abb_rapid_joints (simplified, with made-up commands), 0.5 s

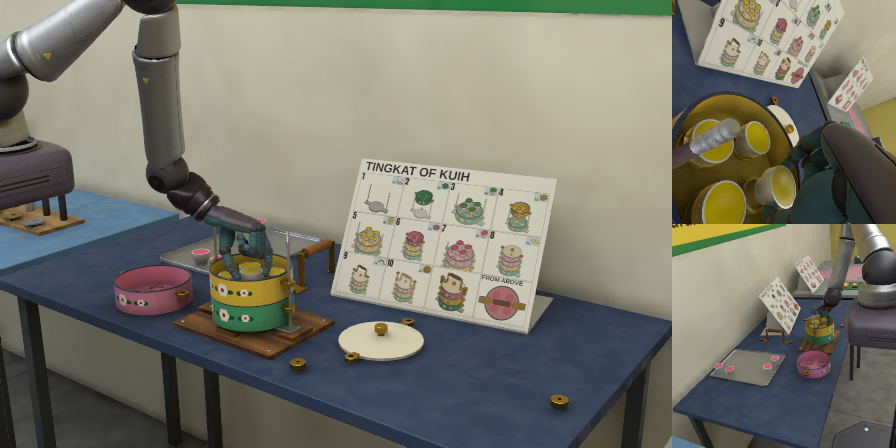R joints 67 61 21 125 19 -55 -44, 331 -327 125, -9 -29 -95, 72 -68 14, 23, tips 15 21 124, 15 73 125, 6 45 62, -10 42 56, -22 41 51. Torso joints 835. Base. Camera -694 -1316 659, 76 58 -30, 61 -79 -1
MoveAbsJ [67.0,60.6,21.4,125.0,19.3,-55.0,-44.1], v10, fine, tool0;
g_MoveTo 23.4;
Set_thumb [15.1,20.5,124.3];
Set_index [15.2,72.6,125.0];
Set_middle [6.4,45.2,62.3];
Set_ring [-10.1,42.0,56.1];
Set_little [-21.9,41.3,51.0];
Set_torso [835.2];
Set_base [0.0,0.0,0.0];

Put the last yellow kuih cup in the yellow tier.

MoveAbsJ [66.7,64.4,20.2,123.2,17.4,-56.7,-43.2], v50, fine, tool0;
g_MoveTo 8.0;
Set_thumb [16.0,32.1,122.3];
Set_index [16.9,62.7,123.4];
Set_middle [6.4,44.3,62.9];
Set_ring [-10.3,42.2,56.0];
Set_little [-21.2,40.5,51.7];
